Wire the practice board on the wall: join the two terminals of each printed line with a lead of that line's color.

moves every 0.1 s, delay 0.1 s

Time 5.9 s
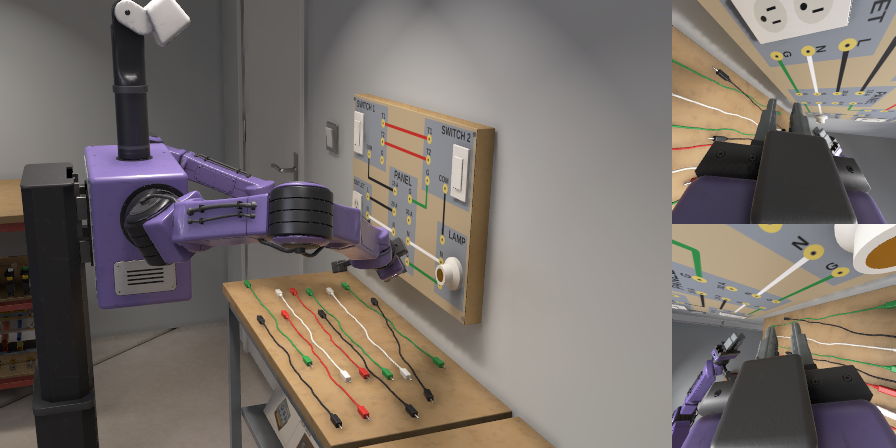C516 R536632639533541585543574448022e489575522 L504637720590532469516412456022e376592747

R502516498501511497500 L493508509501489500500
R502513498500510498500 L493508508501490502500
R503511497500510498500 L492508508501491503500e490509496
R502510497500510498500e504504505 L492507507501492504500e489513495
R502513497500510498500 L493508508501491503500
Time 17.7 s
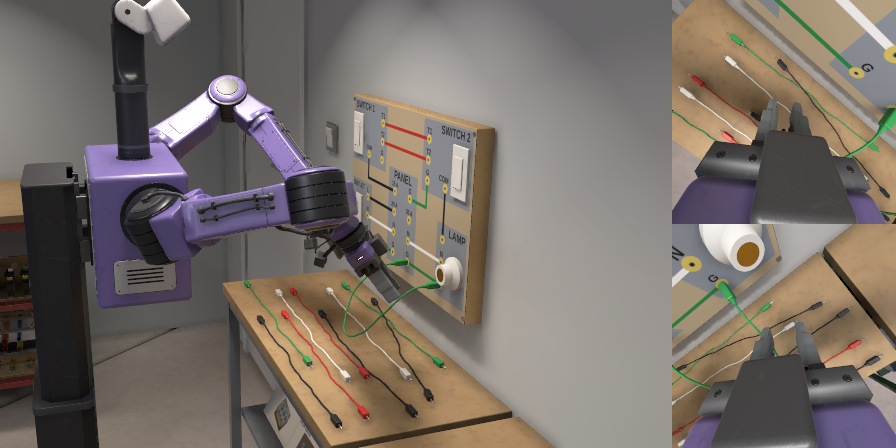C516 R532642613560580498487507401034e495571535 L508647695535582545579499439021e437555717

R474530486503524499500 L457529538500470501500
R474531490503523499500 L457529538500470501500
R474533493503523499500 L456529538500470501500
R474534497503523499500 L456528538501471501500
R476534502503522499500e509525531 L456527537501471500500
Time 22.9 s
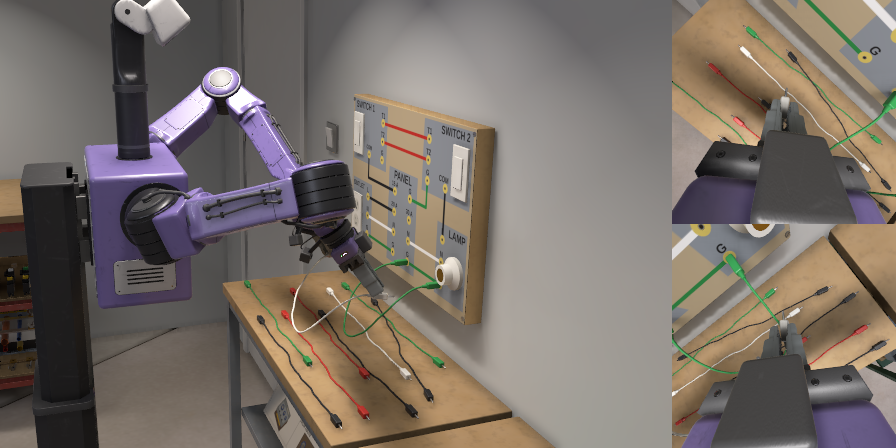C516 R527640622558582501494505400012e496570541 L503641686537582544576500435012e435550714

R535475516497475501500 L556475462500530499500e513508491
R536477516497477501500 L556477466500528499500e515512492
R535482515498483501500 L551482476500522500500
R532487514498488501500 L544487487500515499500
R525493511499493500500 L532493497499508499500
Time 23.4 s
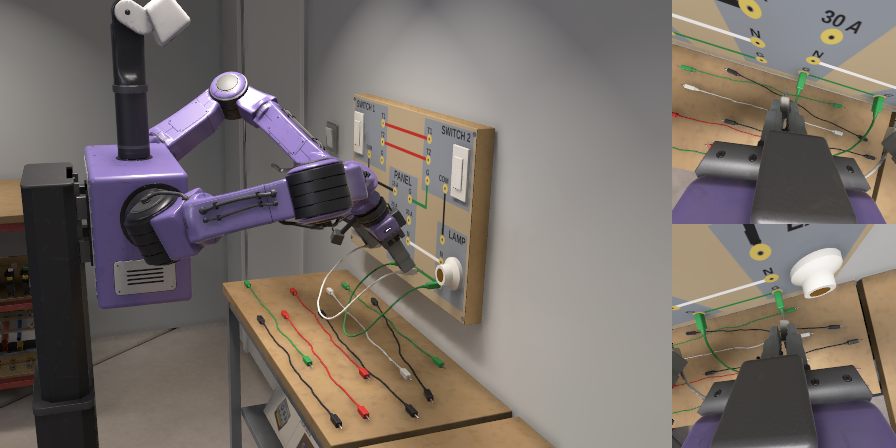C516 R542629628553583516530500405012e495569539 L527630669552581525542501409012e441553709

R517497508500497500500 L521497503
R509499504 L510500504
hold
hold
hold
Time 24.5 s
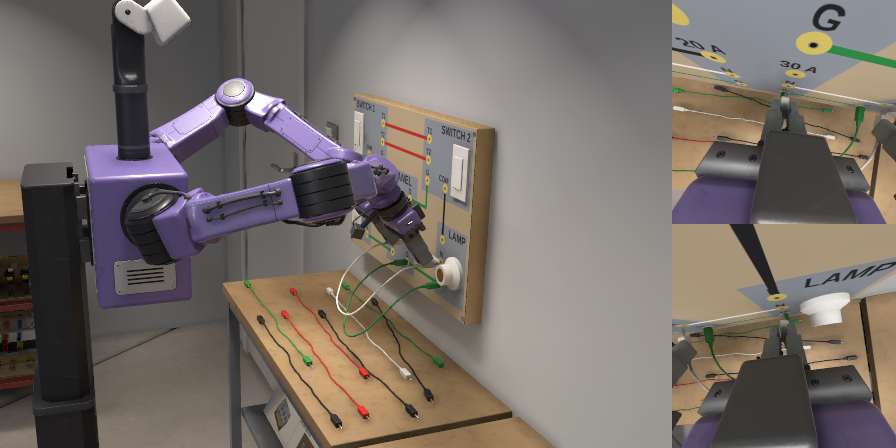C516 R550628632552584519535500406012e497570542 L537628669555581520535500406012e445556707

R509500503 L508501503
R513501505501501499500 L510501505
R518502506 L514502507500500499500
R523504507501500497500 L518503509
R528506508501499496500 L521505510501500498500
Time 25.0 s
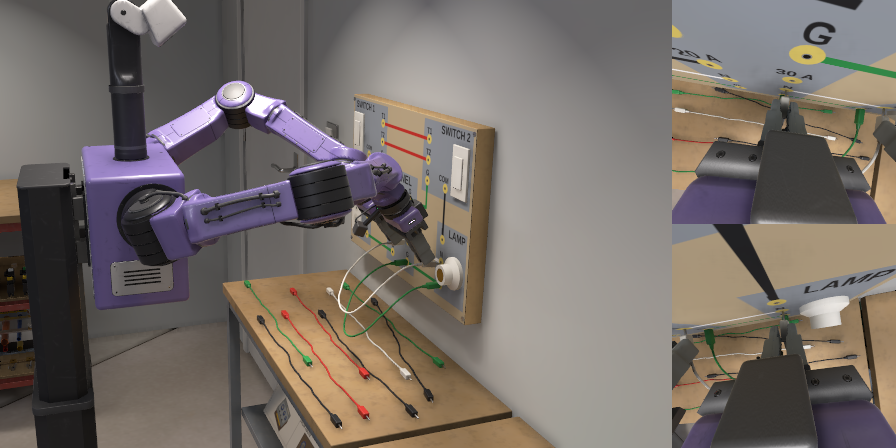C516 R551627632550585518534500406012e497571544 L538628669554582520535500406012e446558706

R530509509 L522506511501500498500
R528510510502500496500 L521506511
R519510506
L519506511
hold
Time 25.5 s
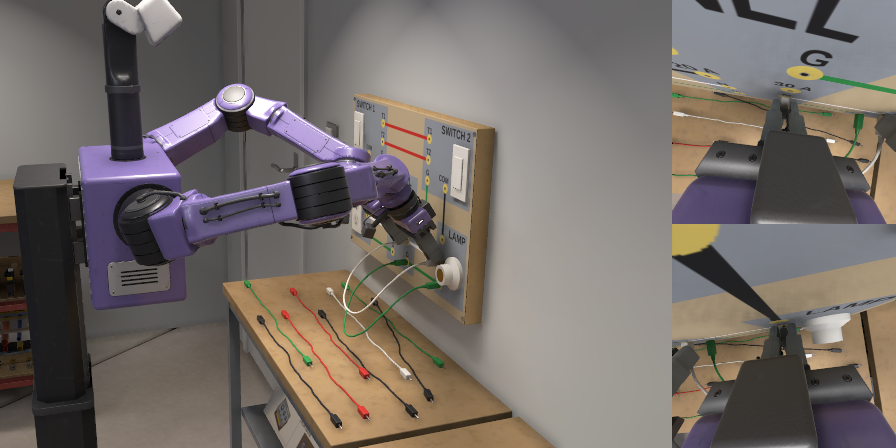C516 R556627633553582520535500406012e498573547 L541629670554582520535500406012e448560705

hold
hold
hold
hold
hold
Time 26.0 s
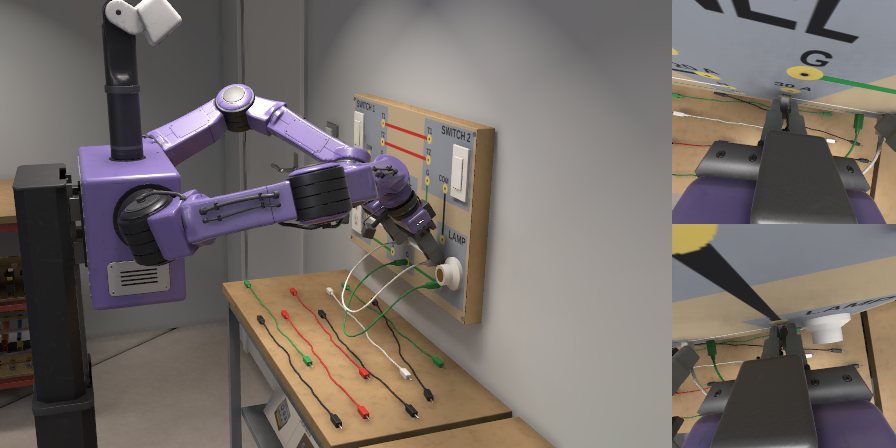C516 R556627633553582520535500406012e498573547 L541629670554582520535500406012e448560705

hold
hold
hold
hold
R519508506 L521506512
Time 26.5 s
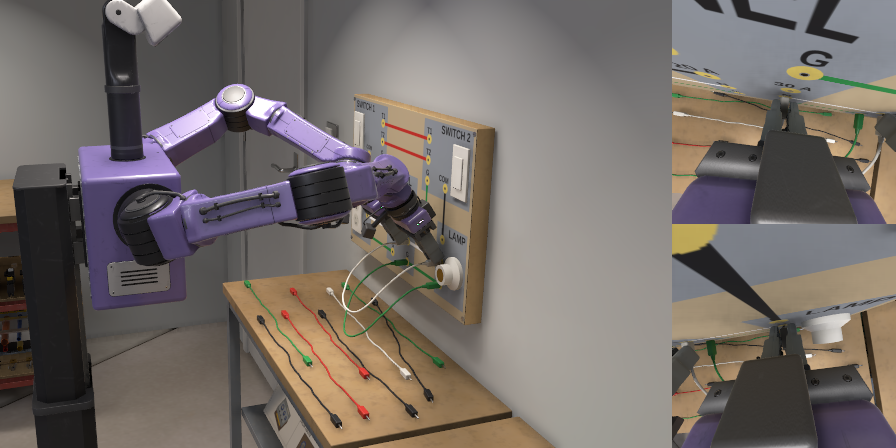C516 R556627633553582520535500406012e498573547 L541629670554582520535500406012e448560705

R522507507500500499500 L523506512501499497500
R523508507 L524506512
R524508507 L525506513
hold
hold
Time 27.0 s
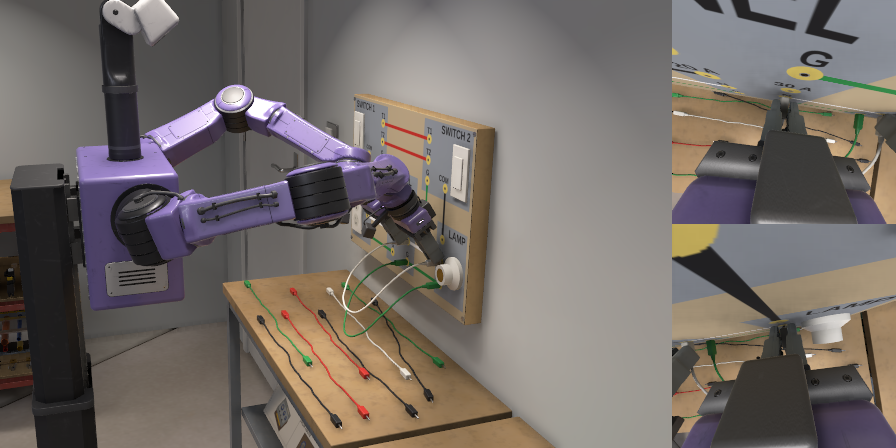C516 R556627633553583520535500406012e498573547 L541629670554582520535500406012e448560705

hold
R516505504 L517504509501500498500
R509503502500500499500 L509503505501500499500
R504502501 L504501503
R501501500500500500512 L501501501500500500512
R500500500 L500500501
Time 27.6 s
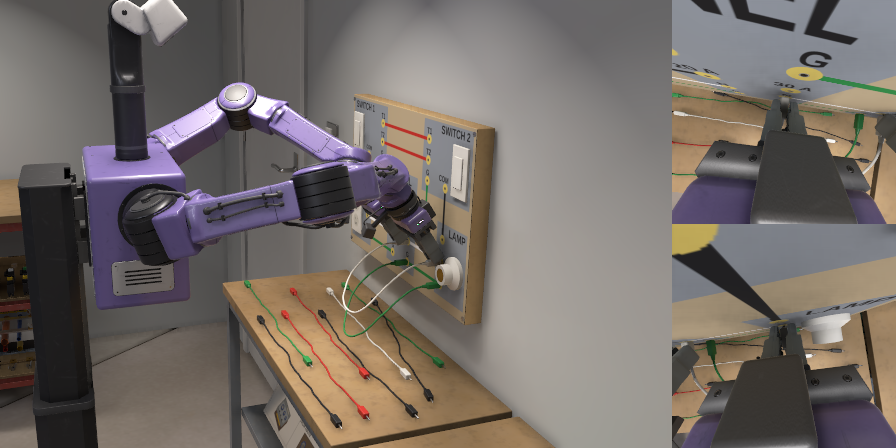C516 R556627633553582520535500406012e498572545 L541629670553582520535501406012e447558706

hold
hold
R500501498
R492505496500500499500
R483509494
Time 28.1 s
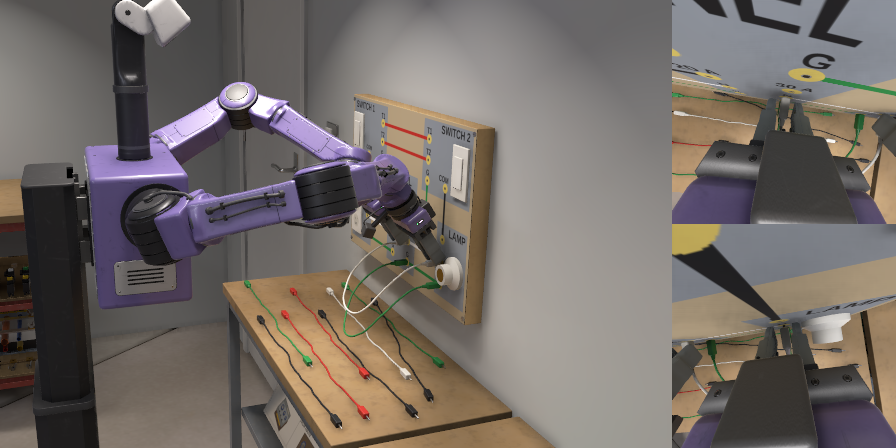C516 R556627633553583520535500406024e498571545 L541629671553582520535500406024e446558706

R477512492500500498500
R476512491501500498500
R483508493
R491504497
hold
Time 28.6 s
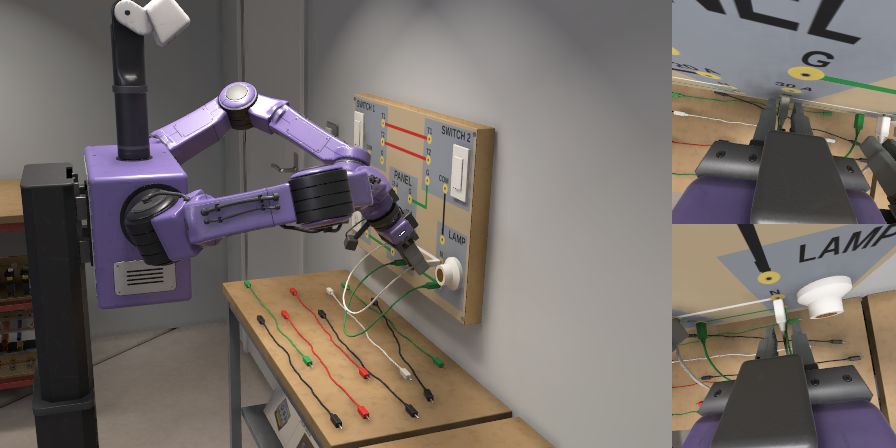C516 R547632630555581520535500406024e496572539 L541628670553582520535500406024e446558706

hold
R500500501500500500476
L500500500
hold
hold
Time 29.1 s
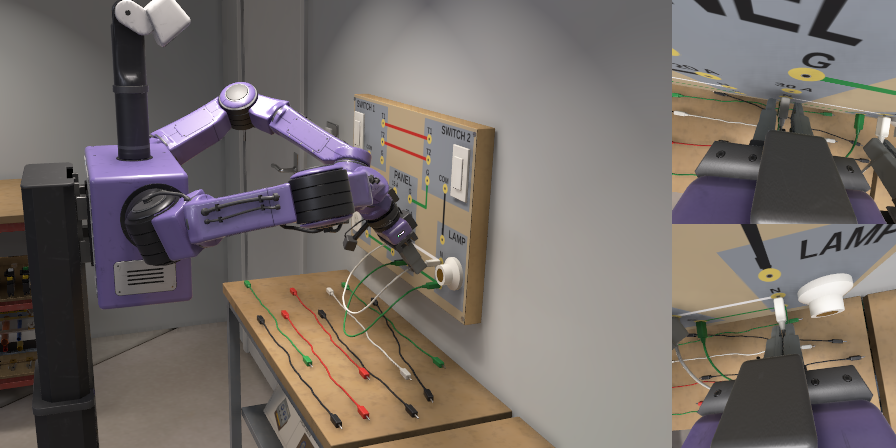C516 R547632630555581520535500406006e496572539 L541629670553582520535500406024e446558706

hold
R502500500
R505501501
R509502502500500499500
R513503502
R516504503500500498500
R517504503
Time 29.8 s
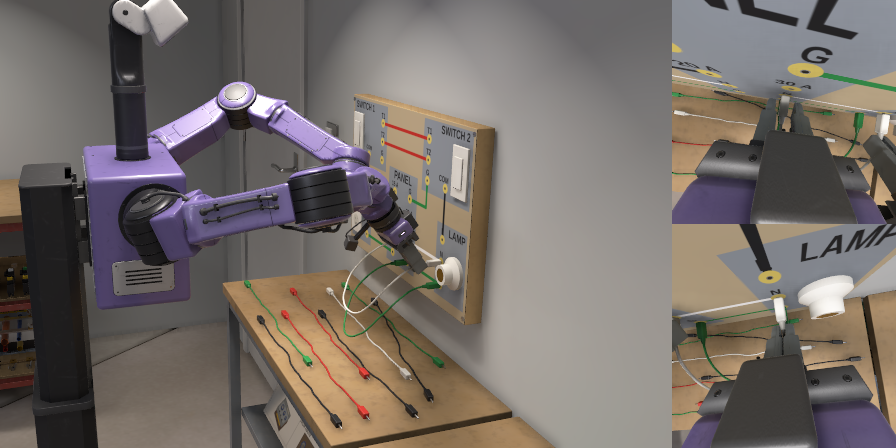C516 R548632630555581521535500406006e496572540 L540628670554582520535500406024e446558706

R520504504501501497500
R522505504
R523505504e503507503
hold
hold
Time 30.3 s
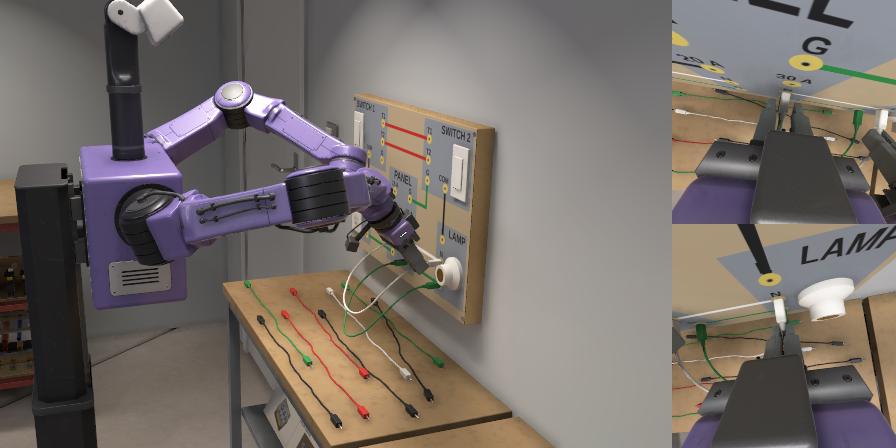C516 R549632631556581521535500406007e497573541 L539627670554582520535500406024e446558706

hold
hold
R513503502
R507502501500500499500
R502501500
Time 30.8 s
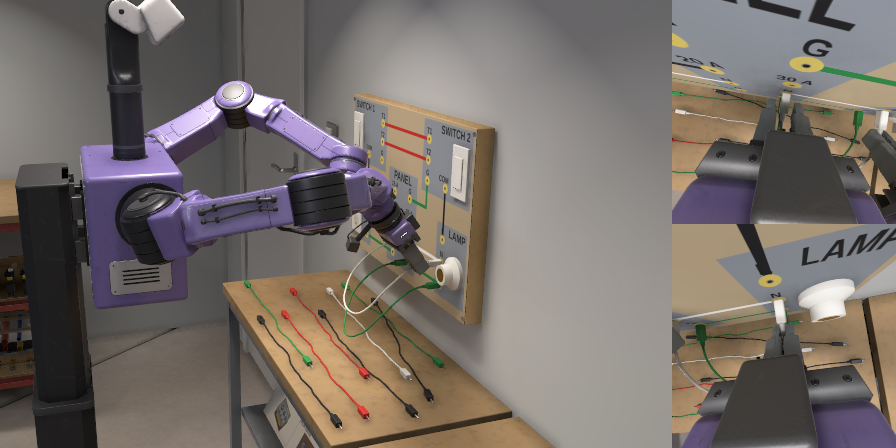C516 R549632631556580521535500406007e497573541 L539628670554582520535500406024e446557706

R499501499500500500517
hold
R499500500
hold
R499498500
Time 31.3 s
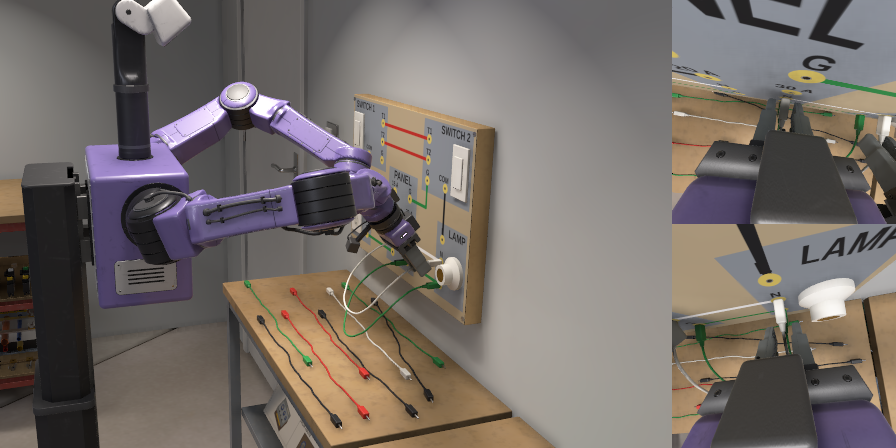C516 R549633631556580521535500406024e497573539 L541629671553582520535500406024e446557706

R499493500
R499487499 L499499500
R495485498 L495496498
R489487495 L489492497500499500500
R482487486500504500500 L479486498500497500500
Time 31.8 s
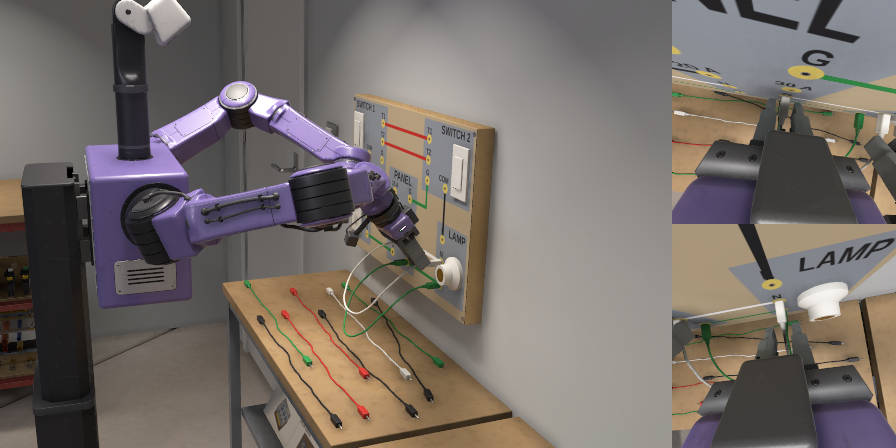C516 R548629630556580521535500406024e496571539 L540628670553582520535500406024e446557706

R478488476500508500500 L470484503500493499508
R480496462501516500500 L462489513499487498500
R485508452502522500500e489501474 L459500523499482498500
R492521447502528500500e492508477 L460516531498477498500
R498532447502531500500 L463530533498475498500
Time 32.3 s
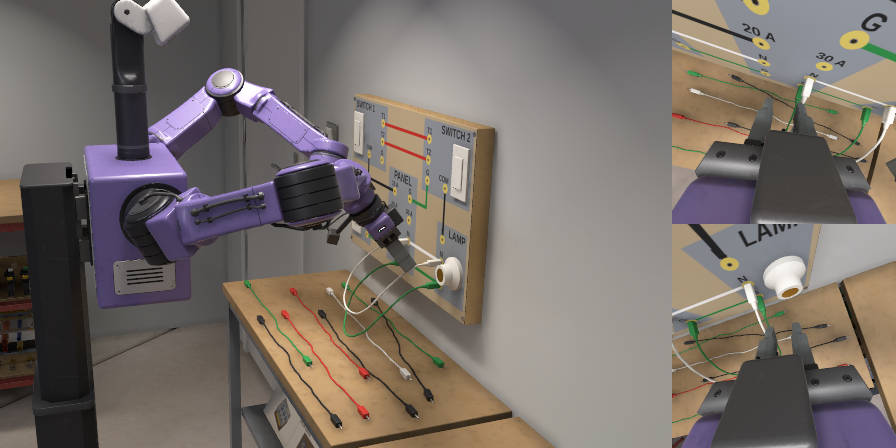C516 R539627616559580511516502401024e492568530 L526624675551581528550498413032e439550710

R501539450502532500500 L467541532498474497500
R502542453502532500500 L470546529498474497500
R502542457502532500500 L471548525498473497500
R502542459502532500500 L472548521498473497500
R502541463502532499500 L474547518499472497500
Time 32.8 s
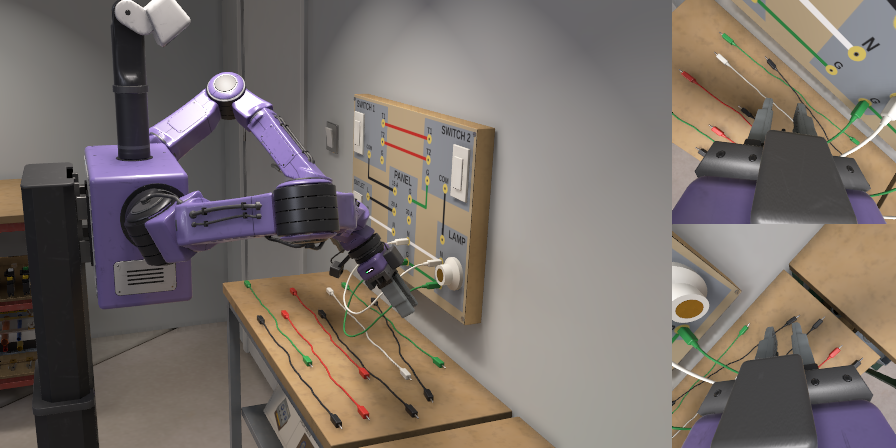C516 R540644595558580485468505405024e491573525 L512642688541580544579493440032e438553714

R501541466502532499500 L476546516499472497500
R501540471502531499500e509520510 L477543512498472497500
R501540474502531500500e509523510 L478542510498472497500
R500539480502531500500 L480539507498473497500
R499538485502530500500 L483537506498473497500
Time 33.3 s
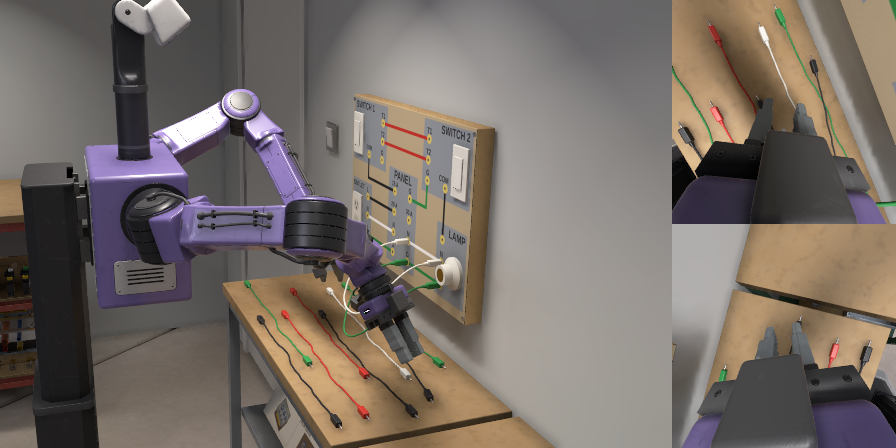C516 R540662581545580462427509432024e494581528 L501662694523580556597487479032e445562712

R499535491502526500500 L487533504498477497500
R500530496502520500500 L491529503499482498500
R500522499501512500500 L494521501499489499500
R499514500 L497513500
R499507500 L499506499
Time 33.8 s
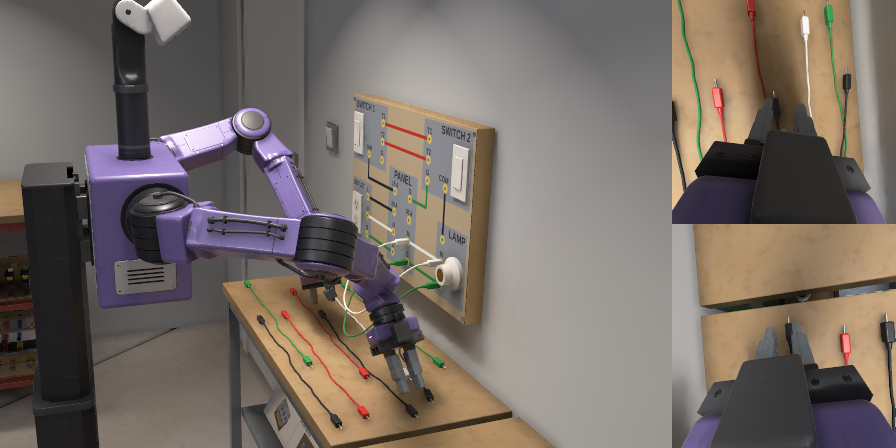C516 R540676578531581451409510459024e498590535 L496675696509581559598484508032e451573710

L499502500500500499500
hold
L500500500
hold
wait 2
R500506500 L499506500
